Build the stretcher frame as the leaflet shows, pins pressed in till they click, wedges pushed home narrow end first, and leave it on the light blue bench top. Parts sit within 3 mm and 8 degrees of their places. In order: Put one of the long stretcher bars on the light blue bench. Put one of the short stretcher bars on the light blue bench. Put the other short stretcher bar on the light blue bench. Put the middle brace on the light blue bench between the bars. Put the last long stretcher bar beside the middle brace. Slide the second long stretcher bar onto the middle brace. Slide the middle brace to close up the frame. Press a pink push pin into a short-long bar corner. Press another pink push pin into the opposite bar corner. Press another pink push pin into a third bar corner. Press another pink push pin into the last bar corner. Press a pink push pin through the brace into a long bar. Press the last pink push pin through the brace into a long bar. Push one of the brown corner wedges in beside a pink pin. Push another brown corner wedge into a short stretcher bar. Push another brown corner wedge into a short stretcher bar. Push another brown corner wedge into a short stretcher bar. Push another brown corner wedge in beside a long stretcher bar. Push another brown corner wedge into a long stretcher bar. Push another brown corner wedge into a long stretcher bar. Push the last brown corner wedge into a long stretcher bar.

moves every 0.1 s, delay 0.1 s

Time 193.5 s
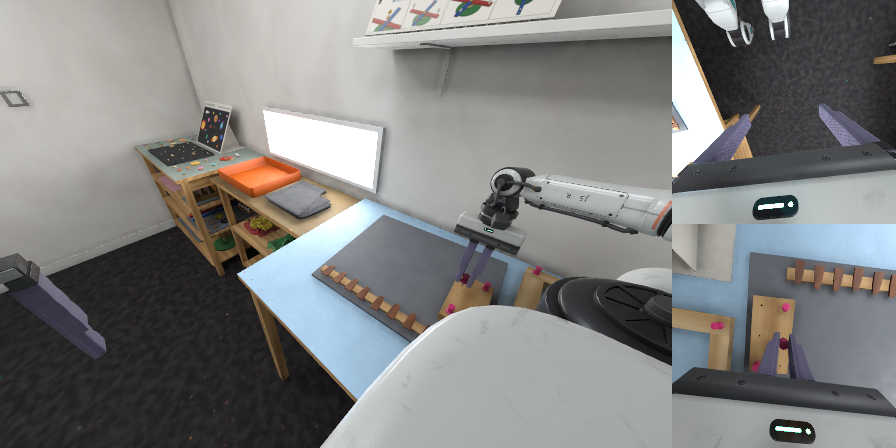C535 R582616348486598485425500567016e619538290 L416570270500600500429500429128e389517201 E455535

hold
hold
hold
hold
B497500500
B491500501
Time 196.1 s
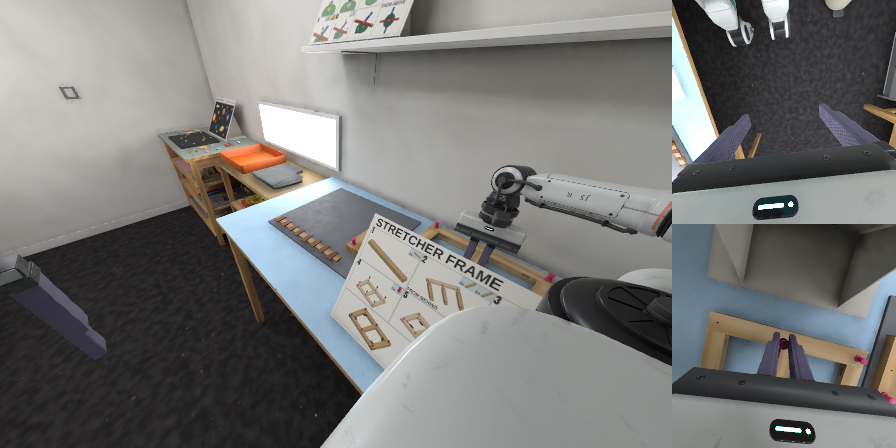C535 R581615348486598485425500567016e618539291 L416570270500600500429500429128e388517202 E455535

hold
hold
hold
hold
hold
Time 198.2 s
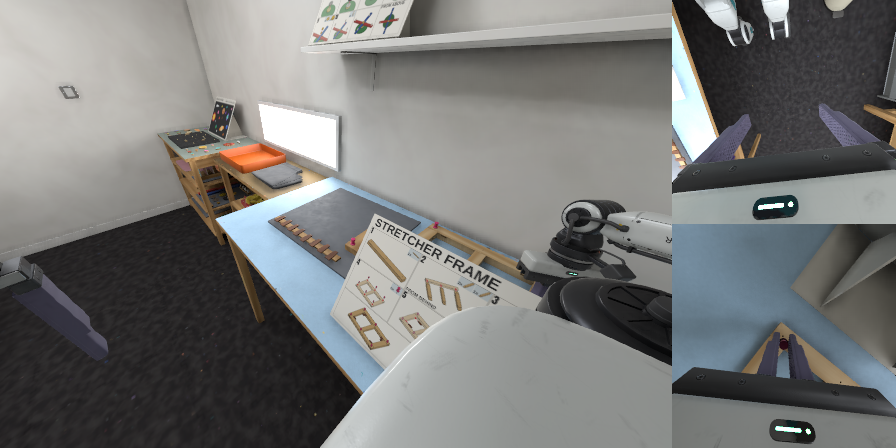C535 R609622321494598480405500530016e622537262 L416571270500600500429500429128e389517201 E455535

hold
hold
hold
R499500500
hold
R499500501
hold
R500500500
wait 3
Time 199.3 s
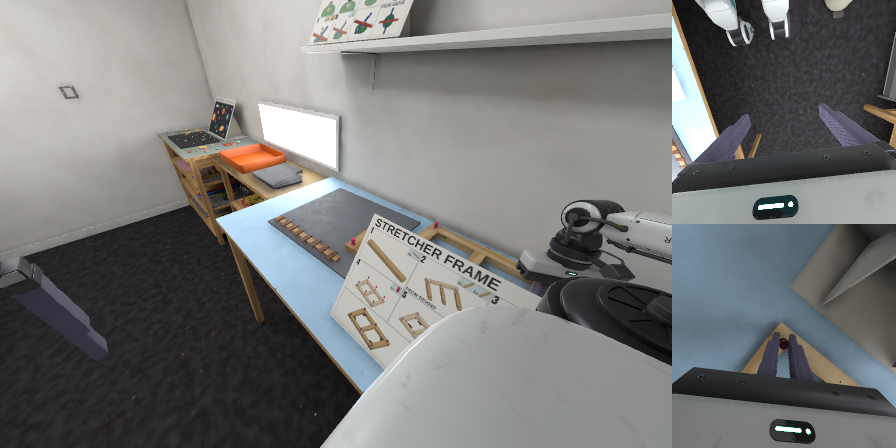C535 R609622321494598480405500530016e622537262 L416570270500600500429500429128e389517201 E455535

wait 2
R500502499
R500505498
R499508496
R499509495
R500509497
R500508499
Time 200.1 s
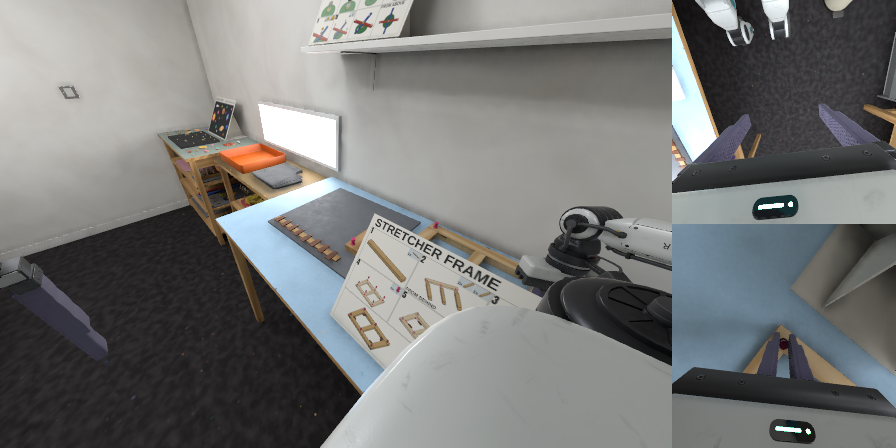C535 R609624320494598480405500530016e622538261 L416570270500600500429500429128e389517201 E455535

R500507501
R500508500
R500509500
R500510500
R500511500
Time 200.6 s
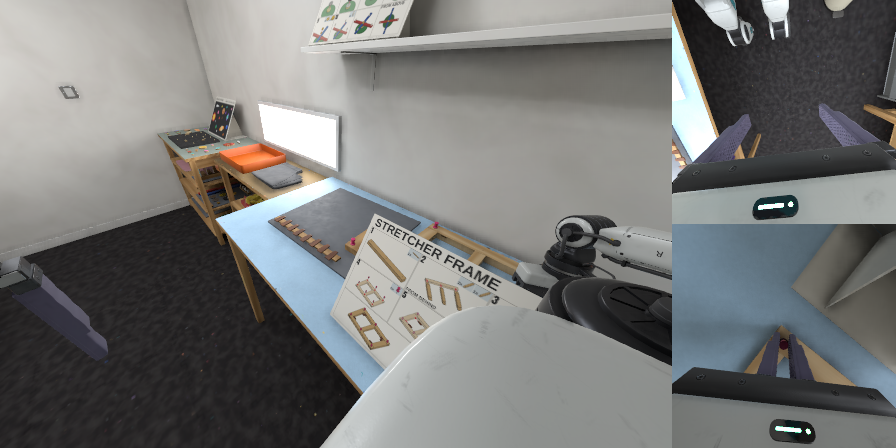C535 R609629319494598480405500530016e623539262 L416570270500600500429500429128e389517201 E455535

R500511500e500499505
R501510500e500495505
R501509500e500496504
Re500498503
hold
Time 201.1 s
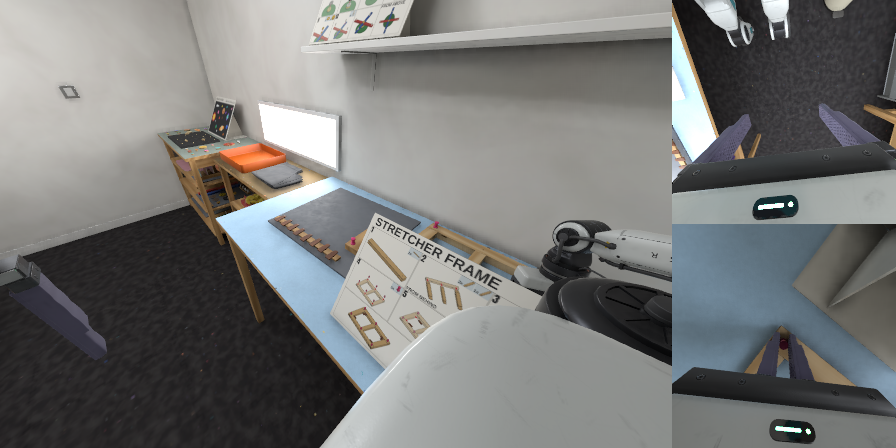C535 R609631320494598480405500530016e623537264 L416570270500600500429500429128e390517202 E455535

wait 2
R501505500
R501503500
R501501500
R501500500500500500510
R500499500
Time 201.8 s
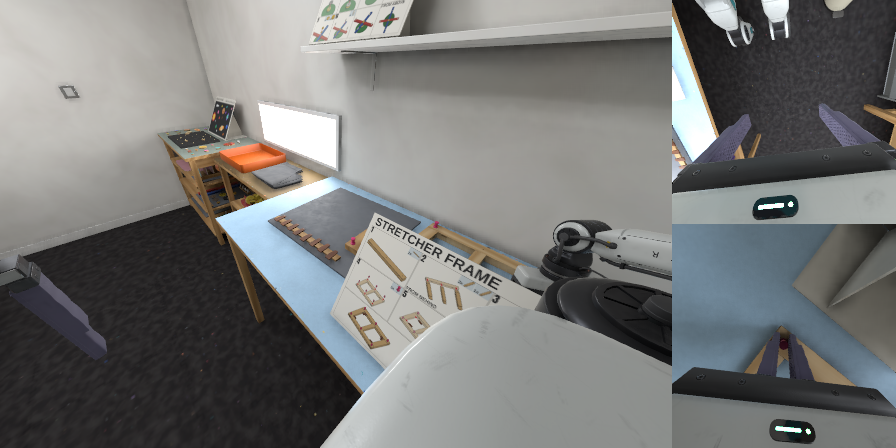C535 R609631319493598480405500530016e623536264 L416570270500600500429500429128e389517201 E455535

hold
hold
hold
hold
hold
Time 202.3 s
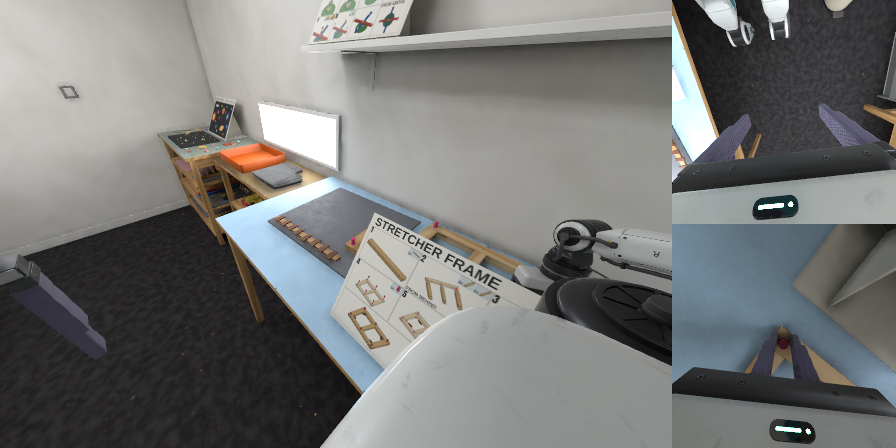C535 R609631319493598480405500530026e623536264 L416570270500600500429500429128e389517201 E455535

hold
R500499500
R500496500
R500488500
R500480500
R500474500
R499470501500500500506
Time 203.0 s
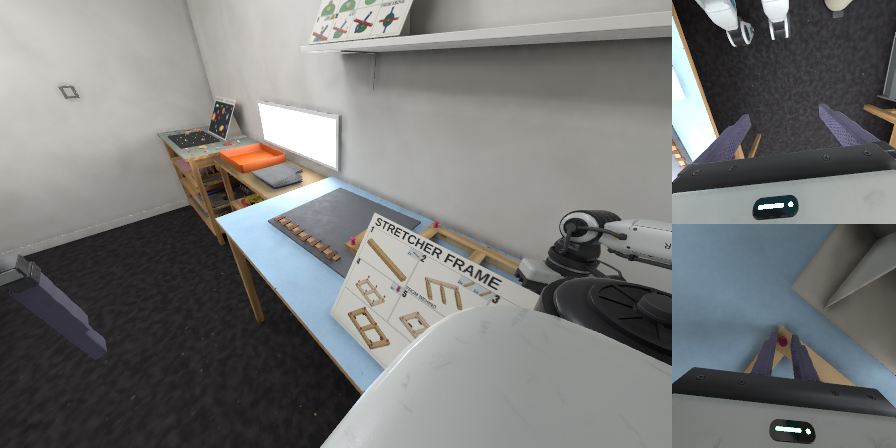C535 R609625319494598481405500530026e622534263 L416570270500600500429500429128e389517201 E455535

R493472506499498500500e499492502
R486477512499497500500e500496512
R474486523500495501500e501501524
R464493532500493502500e500503538
R458497537500492502500e498507546
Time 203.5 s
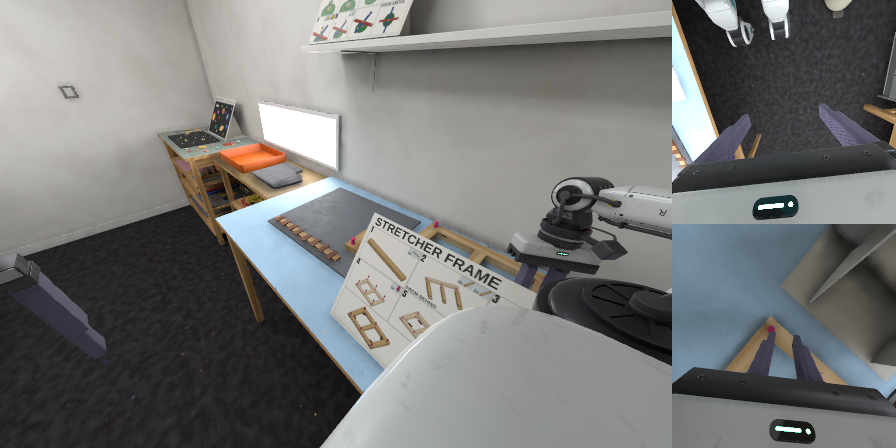C535 R600612327494598480403499524032e622530267 L416570270500600500429500429128e389517202 E455535

R457499539501492502500e494508550
R456499539501492502500e491508549
R456499539501491502500e486508551
R455499539501491502500e482509550
R456500539501492502500e478511549
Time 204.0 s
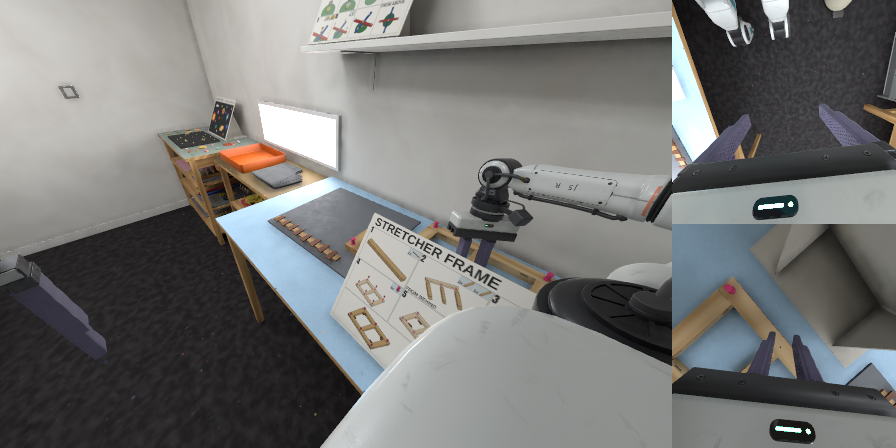C535 R576612348494598480400496508032e618534294 L416570270500600500429500429128e389517201 E455535

R456499539501492502500e475512546
R456499539502491502500
R456499539502491502500
R456499539501492502500
R456500539502494501500
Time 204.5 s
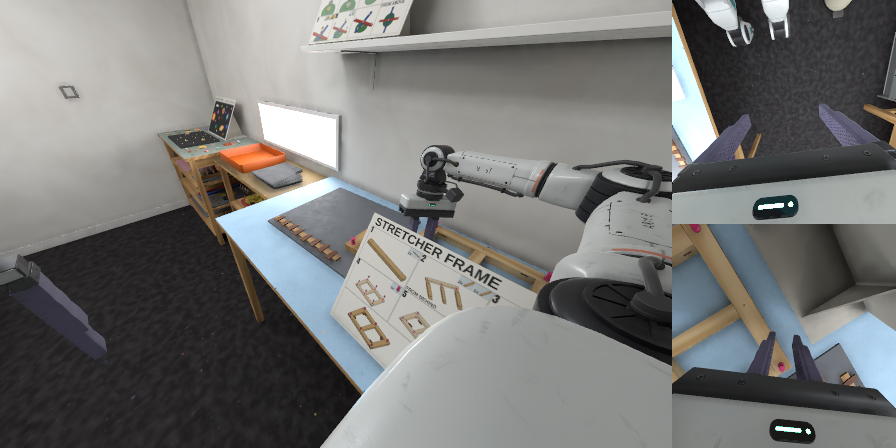C535 R552611369494598480401492492032e602540320 L416570270500600500429500429128e389517201 E455535

R456500539503497500500
R457500540505505498500
R457500541507514496500
R457500541509520494500e454499521
R458502540511523494500e455497517
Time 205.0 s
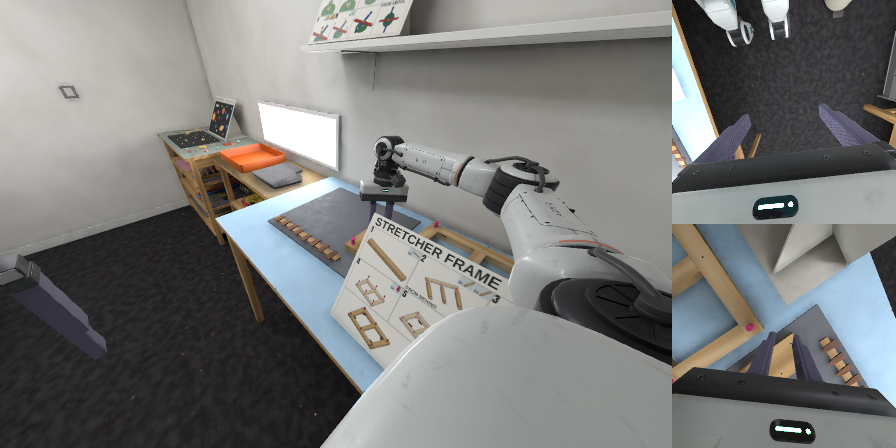C535 R528611390496599486400496501032e577545338 L416570270500600500429500429128e389517201 E455535

R466507534510520496500e463500511
R475513525508516497500e470505507
R486515516505510499500
R495516507503504500500
R501511502
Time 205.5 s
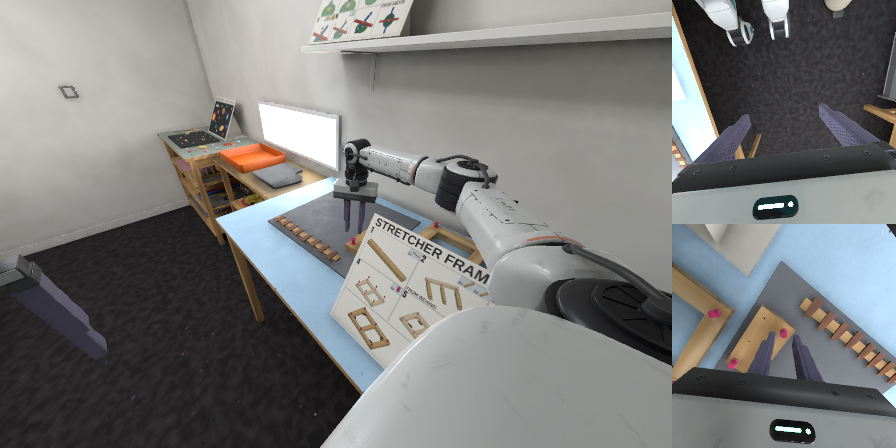C535 R513617404500600499404500529032e557546343 L416570270500600500429500429128e389517201 E455535

R501505501
hold
R500500500
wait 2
R500501500
R500504500
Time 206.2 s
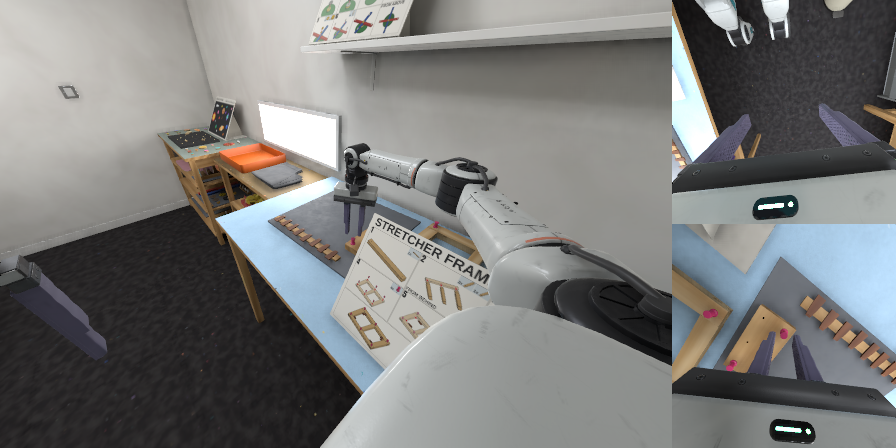C535 R513619404500600500404500529032e557547343 L416570270500600500429500429128e389517201 E455535

R500510501
R500514501
R500516501
R500516501500501500500
R500515500
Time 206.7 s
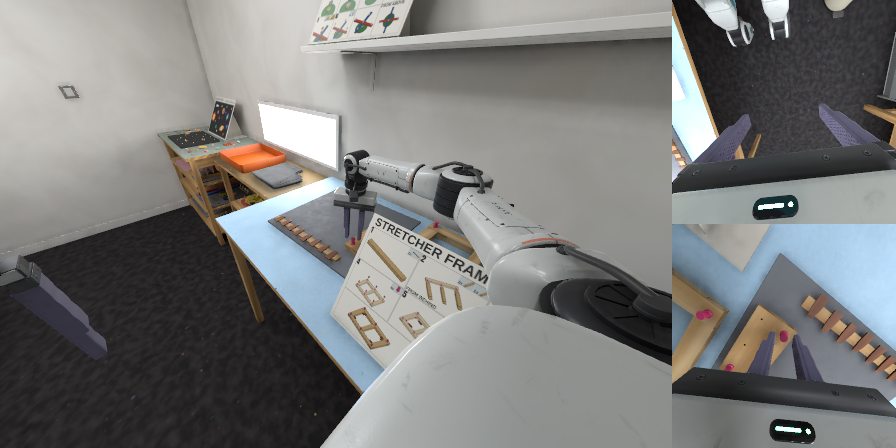C535 R513624404500600500404500529032e556549343 L416570270500600500429500429128e389517201 E455535

R500513500
R500509500
R500506500
hold
hold
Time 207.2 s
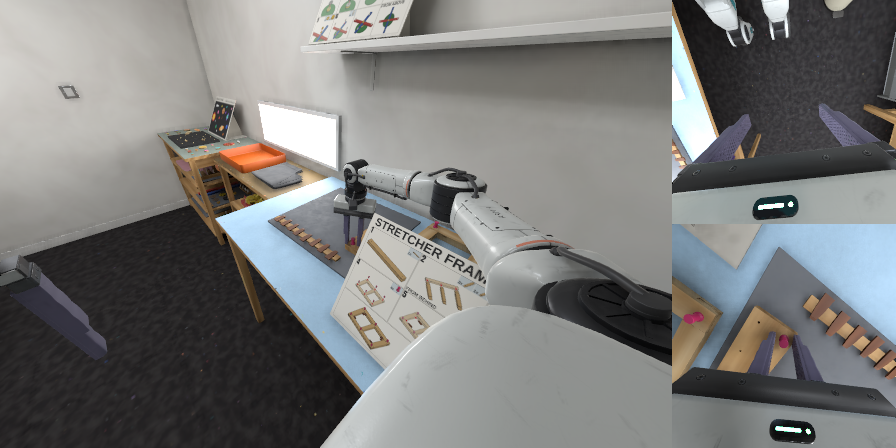C535 R513630404500600500405500530032e555552343 L416570270500600500429500429128e389517201 E455535

R500500500500500500468
hold
hold
hold
hold
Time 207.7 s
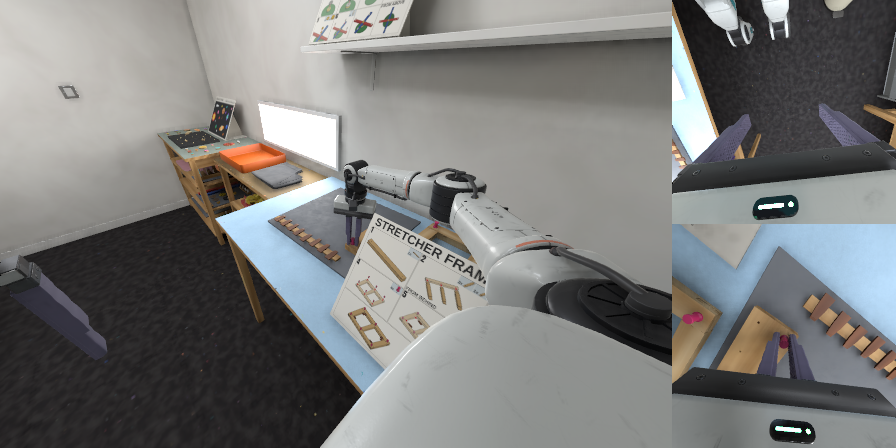C535 R513631404500600500405500530017e555552343 L416570270500600500429500429128e389517201 E455535

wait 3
R500498500
R500495500
R500487500
R500478500
R501471500
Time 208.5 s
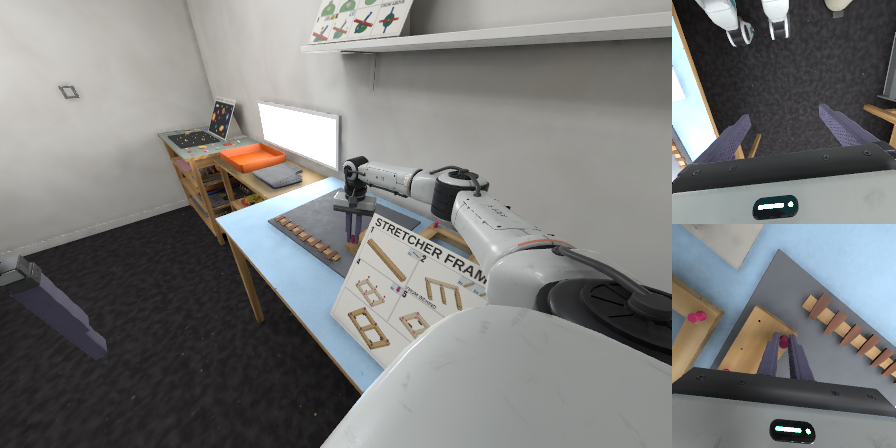C535 R513628404500600500405500530017e556551343 L416570270500600500429500429128e389517201 E455535

R502468498500499500500
R508471492498495500500
R515476485496491501500
R527485475493484503500
R538494465491479504500
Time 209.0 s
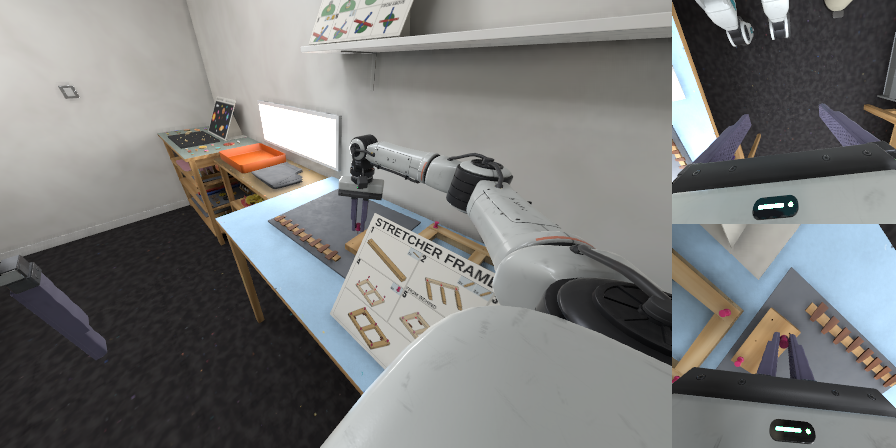C535 R517613401499600498403500523017e562545343 L416570270500600500429500429128e389517201 E455535

R544499460491478505500
R547501459492481505500
R548502461
R549503463499502500500
R550504465502510497500
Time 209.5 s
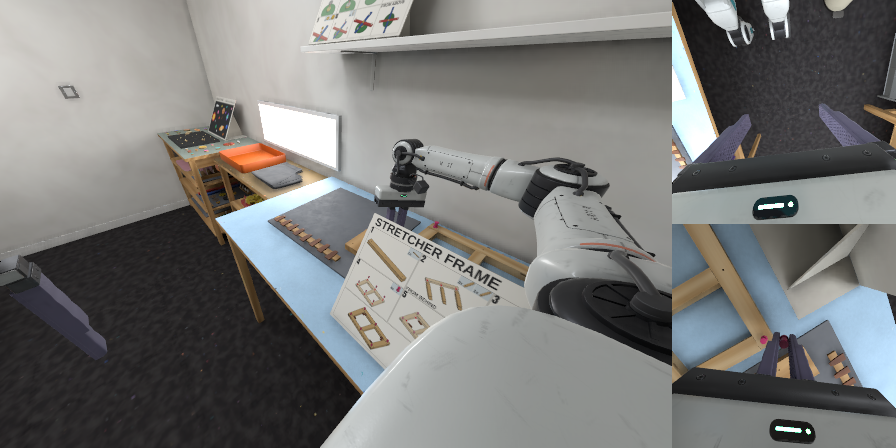C535 R540611381495599485401494491017e589543331 L416570270500600500429500429128e389517201 E455535

R551505466504515496500e544488456
R551506467505517496500e540490451
R549506468506517497500e535491448
R545508470505515497500
R538511475504513498500
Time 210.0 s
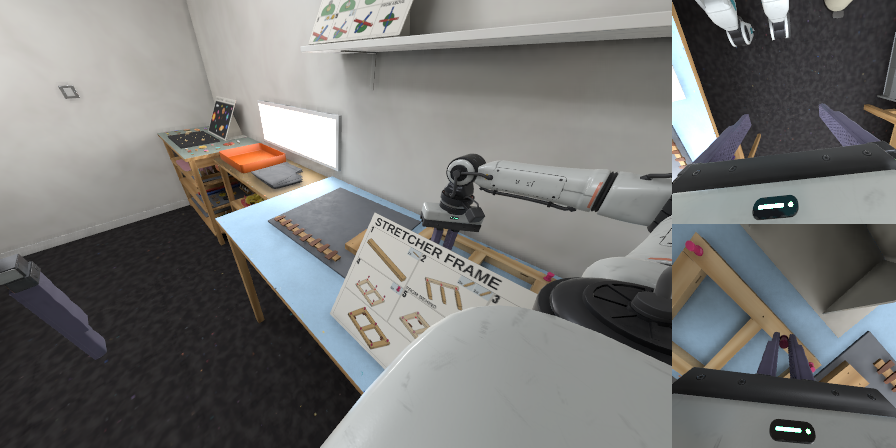C535 R570614361499600497402499519017e612537306 L416570270500600500429500429128e389517201 E455535

R525516484502508499500
R513518492501504499500
R505514497
R501507499
R500503500
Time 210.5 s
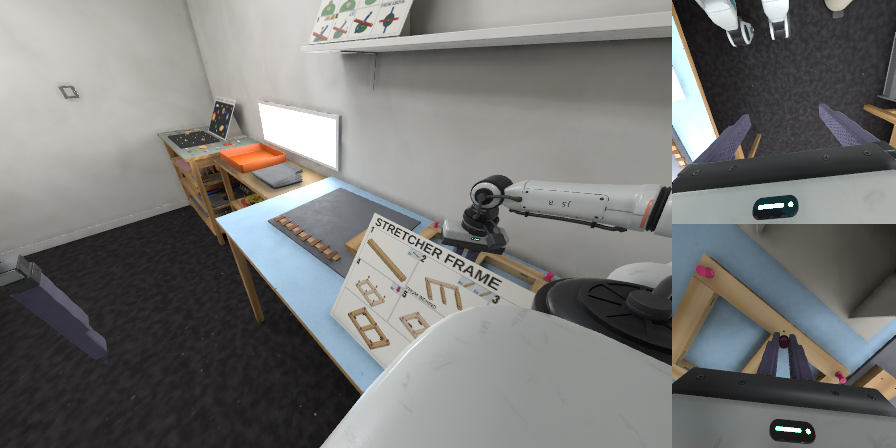C535 R580621355500600500405500530017e618534294 L416570270500600500429500429128e389517201 E455535

hold
hold
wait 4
R500502500
R500506500
R500510500
